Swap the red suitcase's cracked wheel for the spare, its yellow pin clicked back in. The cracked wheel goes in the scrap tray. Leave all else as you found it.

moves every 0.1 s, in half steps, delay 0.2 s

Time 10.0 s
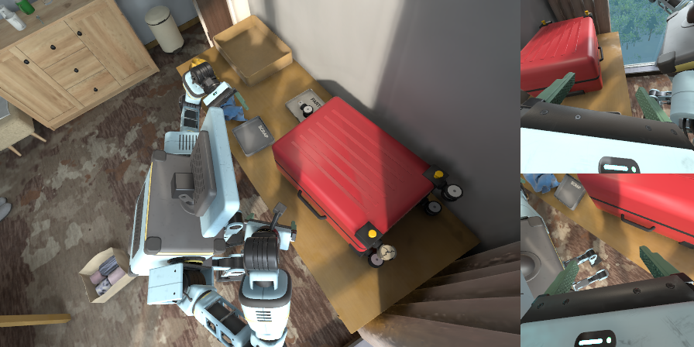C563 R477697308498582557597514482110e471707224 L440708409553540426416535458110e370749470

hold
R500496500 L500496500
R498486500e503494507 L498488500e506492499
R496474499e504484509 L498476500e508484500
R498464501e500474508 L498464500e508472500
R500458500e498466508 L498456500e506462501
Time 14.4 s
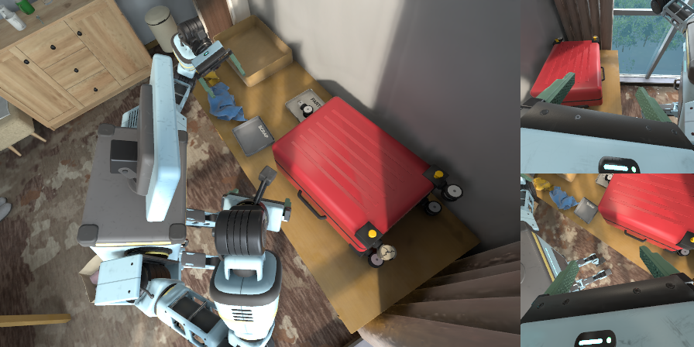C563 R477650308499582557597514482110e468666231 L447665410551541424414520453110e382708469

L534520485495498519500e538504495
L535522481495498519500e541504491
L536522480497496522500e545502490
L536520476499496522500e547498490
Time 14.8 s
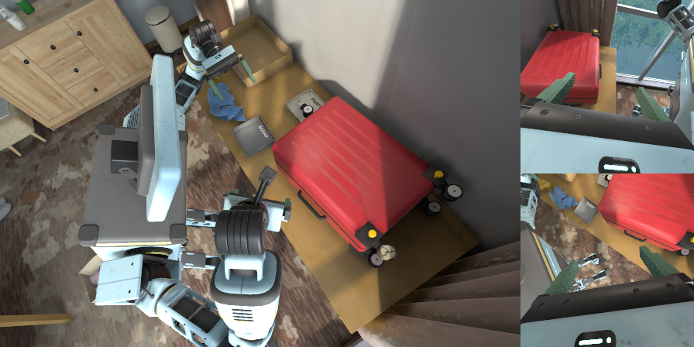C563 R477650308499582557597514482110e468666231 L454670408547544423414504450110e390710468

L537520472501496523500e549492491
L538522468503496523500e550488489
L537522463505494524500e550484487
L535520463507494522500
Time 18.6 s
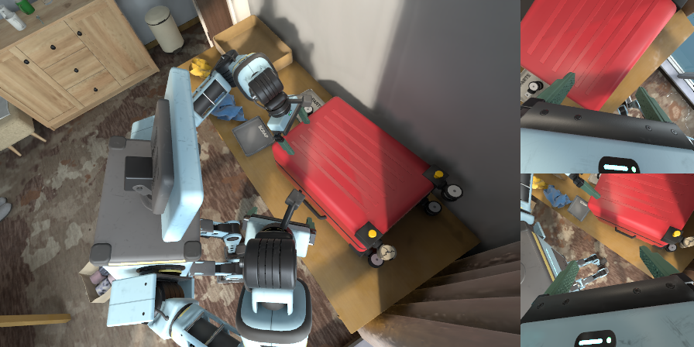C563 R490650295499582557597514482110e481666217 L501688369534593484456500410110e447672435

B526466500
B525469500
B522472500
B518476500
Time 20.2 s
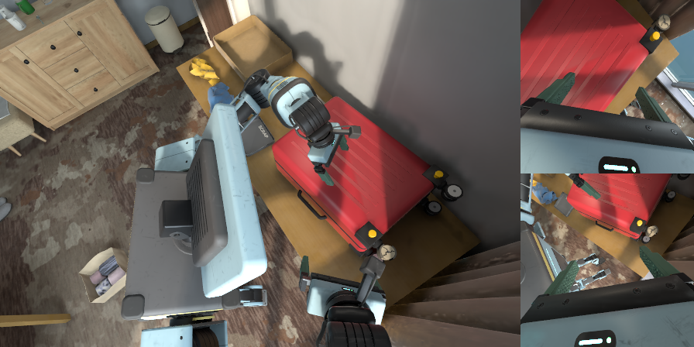C563 R515650270499582557597514482110e506666193 L527688344534593484456500410110e472672411

R523538524496522499460e494500488
R530550531494530499463
R533554536494534499500
R535556537494534499500
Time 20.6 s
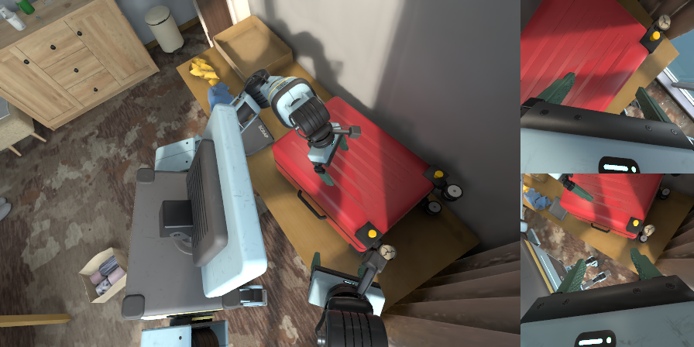C563 R518655273504583555595513472073e505665191 L526688344534593484456500410110e472672411

R533558534494534499500
R533558534492534498500
R533556534493534496500
R533556534495536497500
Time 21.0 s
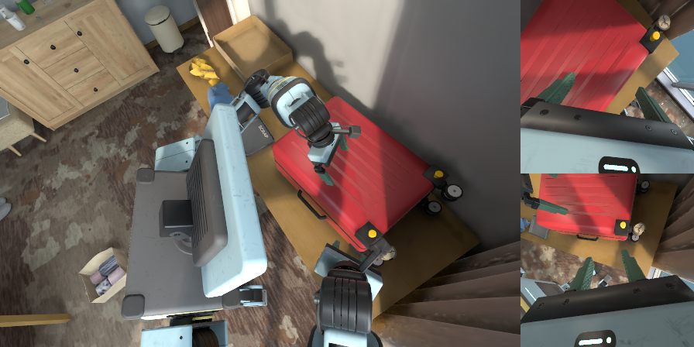C563 R525668281518586548585511449050e506667194 L526688344534593484456500410110e472672411

R531556534494534499500
R532556532494534499500
R534558532494536499500
R533564534492534498500
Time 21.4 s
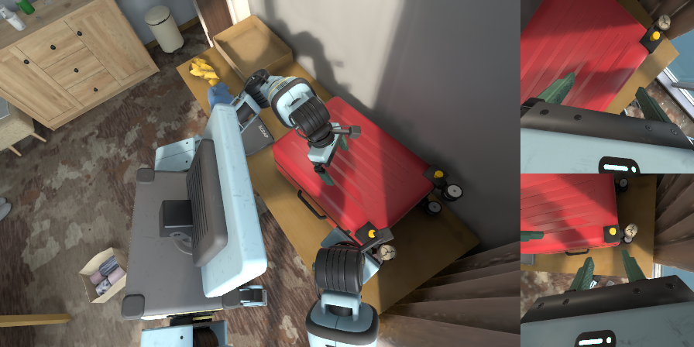C563 R532680289531588537569506428050e509668200 L526688344534593484456500410110e472672411

R535570535492530498500
R534572530495526497500
R526564520499518498500
R518546512500508500500
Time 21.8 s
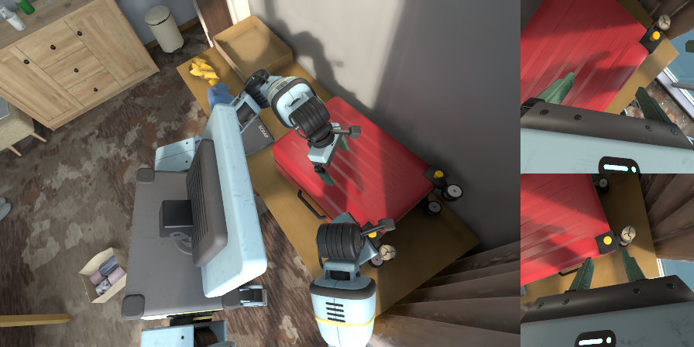C563 R540694296539589523549501413050e512671210 L526688344534593484456500410110e472672411

R509524506500504500500
hold
R500500500
hold
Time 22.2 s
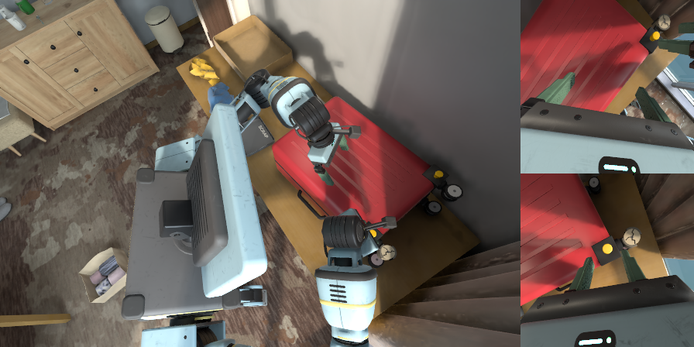C563 R544704299542589519541500409050e514675215 L527688344534593484456500410110e472672411

hold
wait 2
R508516502
R515532506
R519540506
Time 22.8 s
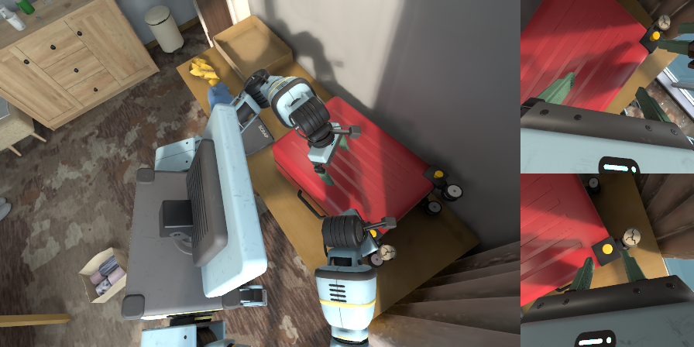C563 R544704299542589519541500409050e514675215 L526688344534593484456500410110e472672411

R521540507
R519538508
R515530507
R507518504
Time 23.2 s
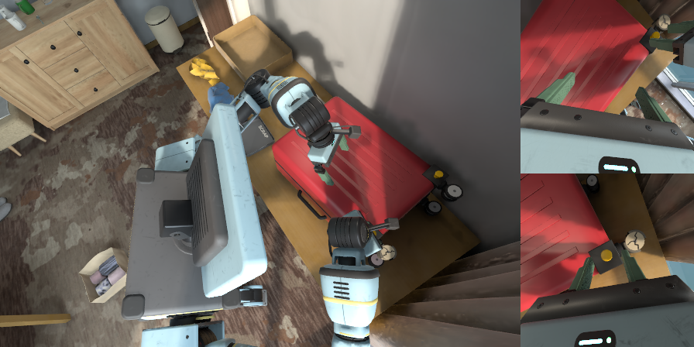C563 R548712301542589519541500409050e514679216 L527688344534593484456500410110e472672411

hold
hold
R500500500500500500460
R500500498500500500460
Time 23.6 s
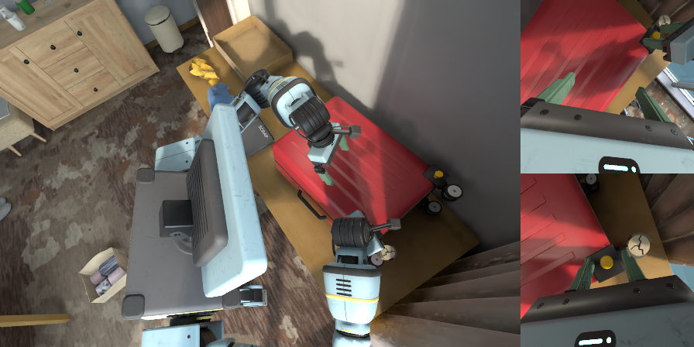C563 R550717302542589519541500409050e514682216 L527688344534593484456500410110e472672411

R500500500500500500460
R500500500
hold
hold
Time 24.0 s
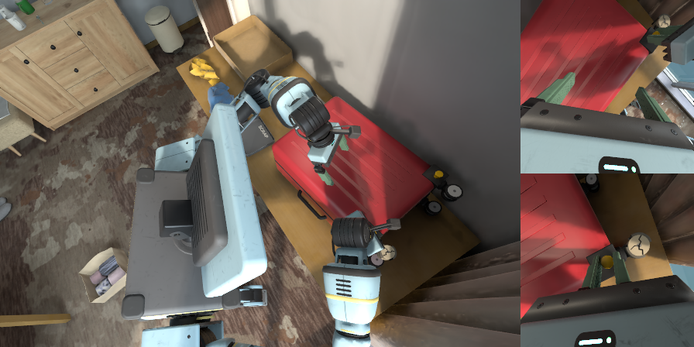C563 R550716302542589519541500409020e514682216 L526688344534593484456500410110e472672411

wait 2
R500482500e499484498
R500462500 L501500496500500500470
R500438500 L508506483500504500500
R499422496 L516512465500510500500
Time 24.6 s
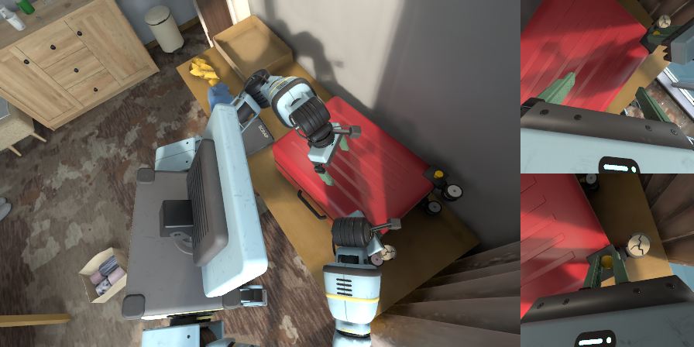C563 R550716302541589518541500409019e514681216 L527688344534593484456500410110e472672411

R493420476 L529520445500516498500
R489436450 L541528427499520498500
R485450425 L548532419498524500500
R480464407 L548532415499524498500
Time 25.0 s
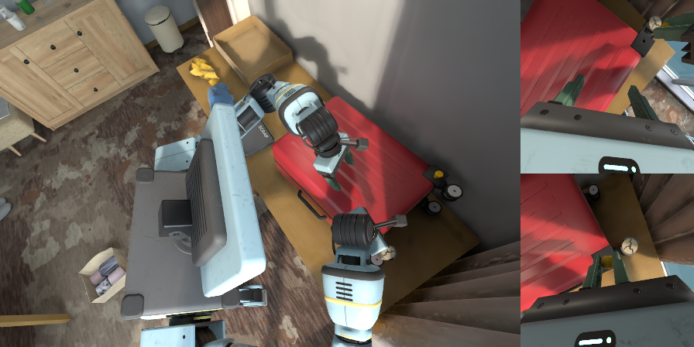C563 R549701298542589519541500409019e514674216 L531691335533592480448500414080e477673406

R478478399500498502500 L546530414499524498500
R476484398497498503500 L546532414499524498500
R476492398497498503500 L546536416499524498500
R479496405499498504500e460504417 L548538419499520498500
